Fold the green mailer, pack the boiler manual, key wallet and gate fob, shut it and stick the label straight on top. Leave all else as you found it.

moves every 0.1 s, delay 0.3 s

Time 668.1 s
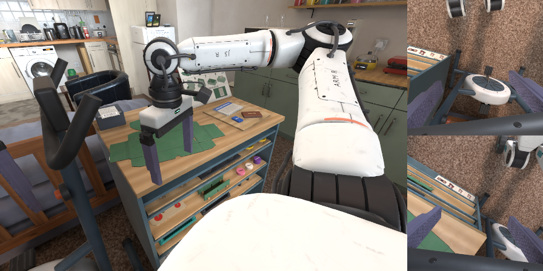C532 R482582341500600500453500412128e557513346 L425564281500600500453500412128e413516209 E438533

hold
L507494498e503490498
L519484495e507480497
L528475493e511472496
L533471492e514470496
L533471492e514476498
L530474493
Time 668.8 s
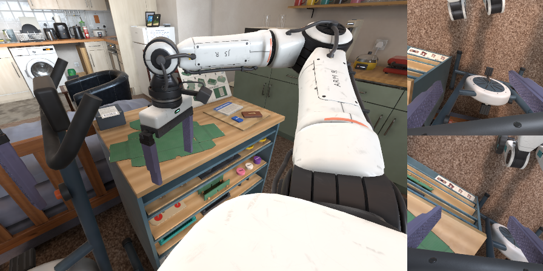C532 R482582341500600500453500412128e557513346 L432558279500600500453500412128e416508207 E438533

L520482495
L509493497
hold
hold
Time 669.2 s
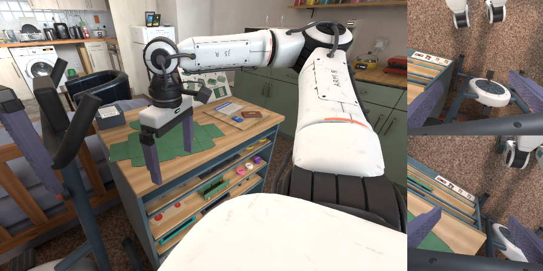C532 R482582341500600500453500412128e557513346 L444547276499600500453500412128e421500207 E438533

hold
B500500498
B500500494
B500500488
B500500481
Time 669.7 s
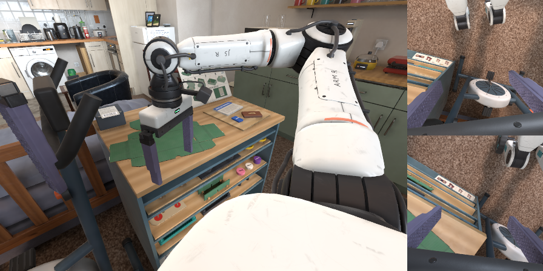C532 R482582341500600500453500412128e557513346 L445547275500600500453500412128e421499207 E438533

B500500474
R501500500 L500500501 B500500469
B500500463
B500500457
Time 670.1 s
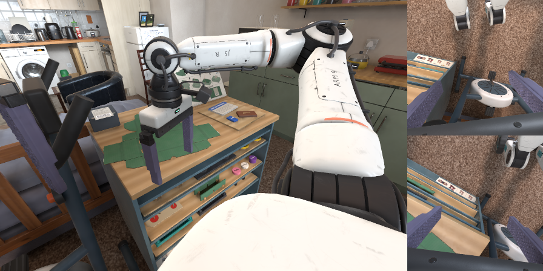C532 R482582341500600500453500412128e558513346 L445547275500600500453500412128e421499208 E438533

B500500452
B500500448
B500500443
R501500500 L501500500 B500500438
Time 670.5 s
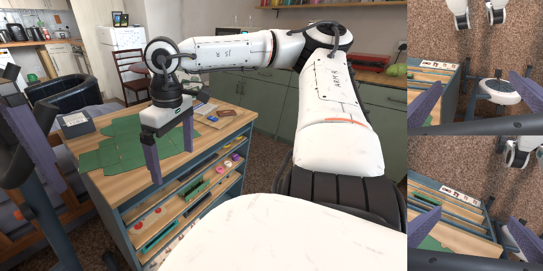C532 R482582341500600500453500412128e557513346 L445547276500600500453500412128e422499207 E438533

B500500434
B500500430
B500500427
B500500424
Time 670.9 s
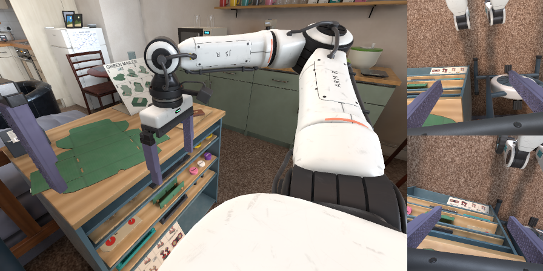C532 R482582341500600500453500412128e561513345 L445547276500600500453500412128e421499210 E438533

B500500422
L500500501 B500500420
B500500419
L500500500 B500500418
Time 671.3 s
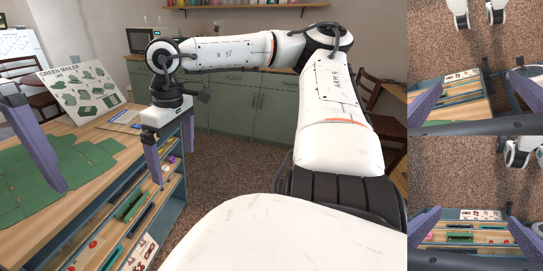C532 R482582341500600500453500412128e561513345 L445547276500600500453500412128e421499210 E438533

B500500417
B500500417
B500500418
B500500419
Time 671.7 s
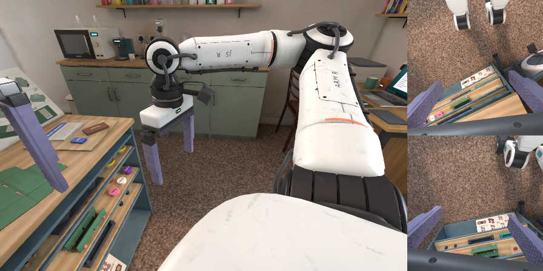C532 R482582341500600500453500412128e562513345 L445547276500600500453500412128e421499211 E438533

B500500420
B500500422
B500500424
B500500427
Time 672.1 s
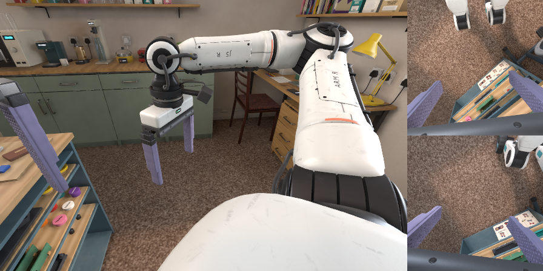C532 R482582341500600500453500412128e558513346 L445547276500600500453500412128e422499207 E438533

B500500430
B500500434
B500500438
B500500442
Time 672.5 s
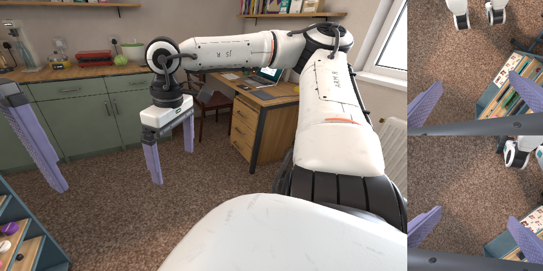C532 R482582341500600500453500412128e561513345 L445547276500600500453500412128e421499210 E438533

B500500447
B500500452
B500500457
R499500500 B500500463
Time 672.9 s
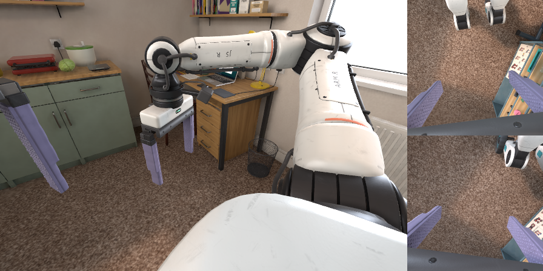C532 R482582341500600500453500412128e560513346 L445547276500600500453500412128e421499209 E438533

B500500469
L499500499 B500500475
B500500481
B500500487
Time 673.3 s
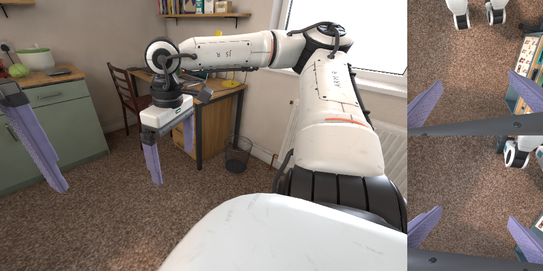C532 R482582341500600500453500412128e558513346 L445547276500600500453500412128e422499208 E438533

R499500500 B500500493
B502500498
B507500500
B515500500
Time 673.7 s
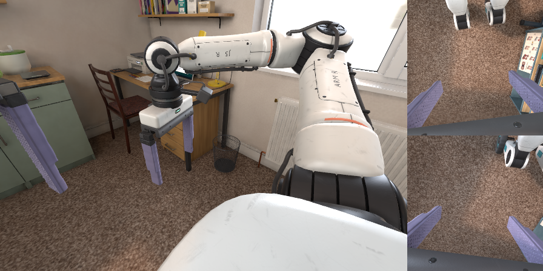C532 R482582341500600500453500412128e557513346 L445547276500600500453500412128e421499207 E438533

B524500500
B531500500
B538500500
B545500500
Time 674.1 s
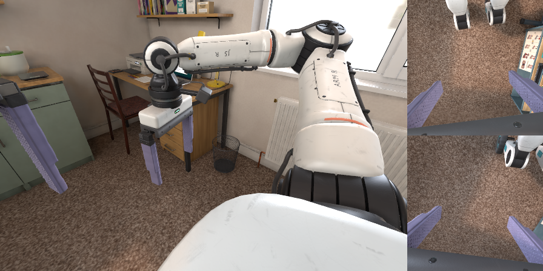C532 R482581341500600500453500412128e555513347 L445547276500600500453500412128e420499208 E438533

L499500500 B551500500
B555500500
B559500500
B563500500
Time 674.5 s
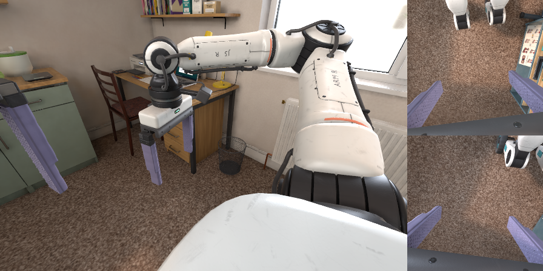C532 R482581341500600500453500412128e554513348 L445547276500600500453500412128e419499209 E438533

B567500500
B568500500
B569500499
B569500499
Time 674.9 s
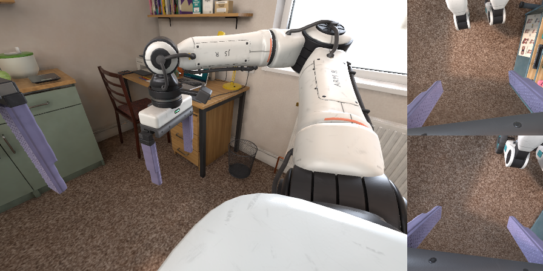C532 R482581341500600500453500412128e553513348 L445547275500600500453500412128e418499209 E438533

B568500500
B566500501
B564500500
B560500500
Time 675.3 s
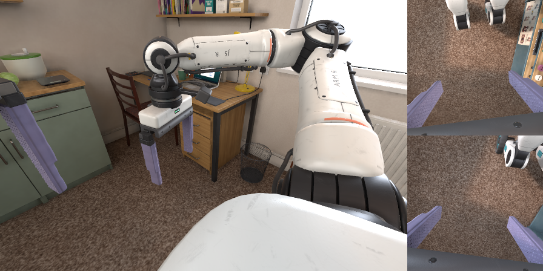C532 R482582341500600500453500412128e557512346 L445547275500600500453500412128e421499207 E438533

B555500500
B550500500
B544500500
B538500500
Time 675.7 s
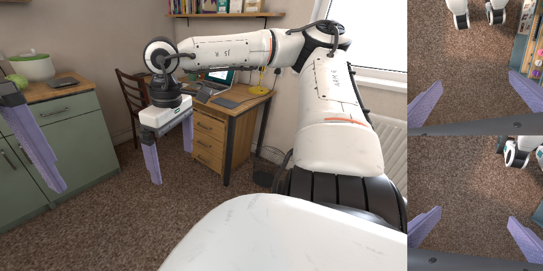C532 R482582341500600500453500412128e554512348 L445547275500600500453500412128e419499208 E438533

B531500500
B524500500
B516500500
B508500500
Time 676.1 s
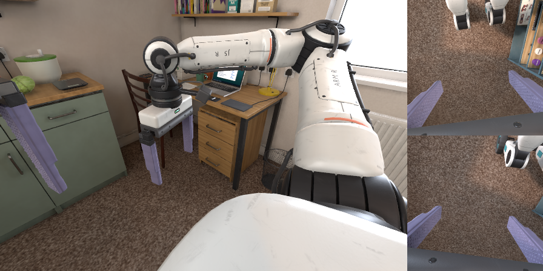C532 R482582341500600500453500412128e557512346 L445547275500600500453500412128e422499207 E438533

B502500502
B499500507
B500500514
B501500522
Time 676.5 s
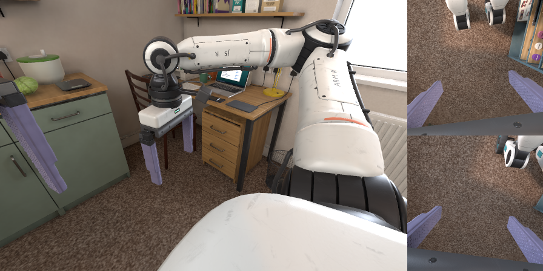C532 R482582341500600500453500412128e557512346 L445547275500600500453500412128e422499207 E438533

B502500530
B502500537
R499500499 B503500543
B503500549
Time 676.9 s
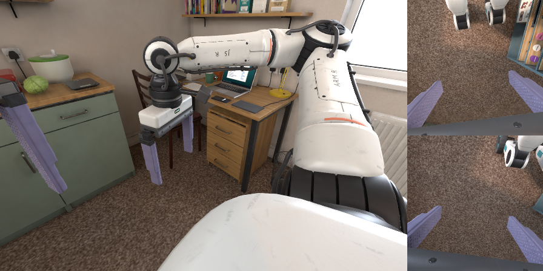C532 R482582341500600500453500412128e555512347 L445547275500600500453500412128e422499206 E438533

L499500499 B503500555
B503500560
B503500565
B503500569
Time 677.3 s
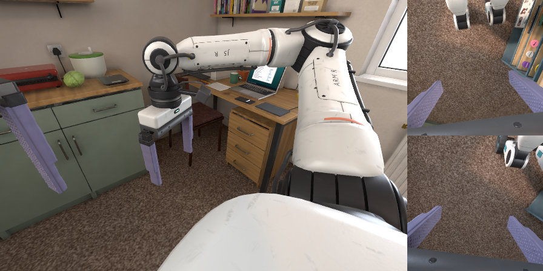C532 R482582341500600500453500412128e556512346 L445547275500600500453500412128e421499207 E438533

B504500572
R499500500 B504500575
B504501578
B504501581
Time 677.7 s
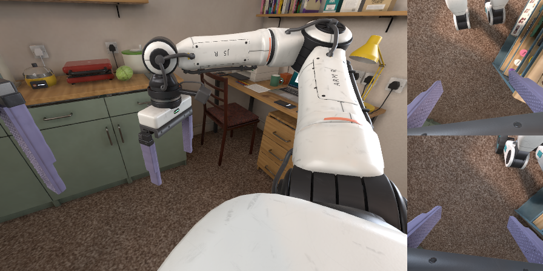C532 R482582341500600500453500412128e556512346 L445547275500600500453500412128e421499207 E438533

B504500582
B504500581
B504500581
B504500580
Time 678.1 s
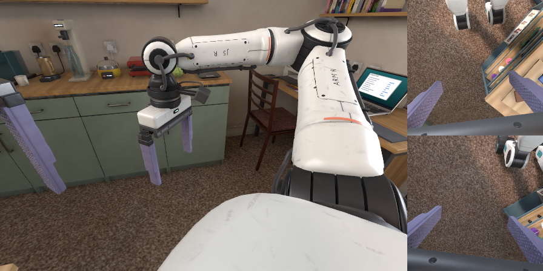C532 R481582341500600500453500412128e556512346 L445547275500600500453500412128e421499207 E438533

B504501579
B504501577
B503500574
B503500570
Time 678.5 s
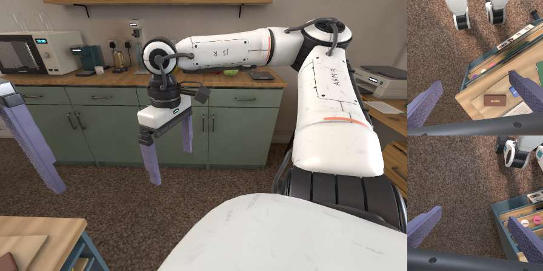C532 R481582341500600500453500412128e552512347 L445547275500600500453500412128e421499204 E438533

B503500565
B503500561
B503500556
R501500500 B503500550
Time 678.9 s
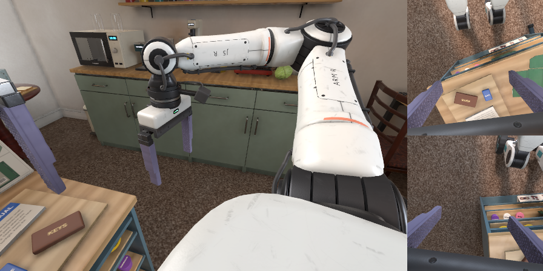C532 R481582341500600500453500412128e553512347 L445546275500600500453500412128e421499205 E438533

B502500544
B502500538
B501500531
B501500524
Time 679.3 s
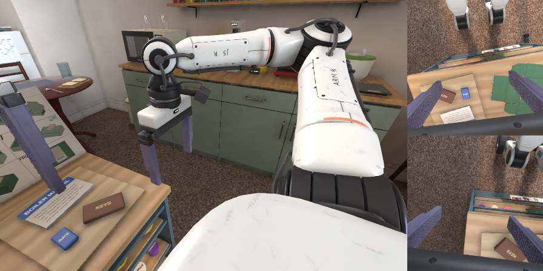C532 R481582341500600500453500412128e556512346 L445547275500600500453500412128e421499207 E438533

R501500500 L501500501 B501500517
R501500501 B501500510
R501500501
hold
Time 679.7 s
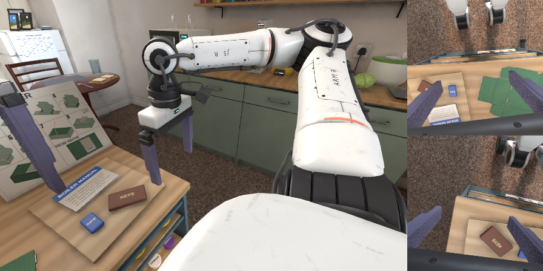C532 R482582341500600500453500412128e556512346 L445547275500600500453500412128e421499207 E438533

hold
hold
hold
E512502
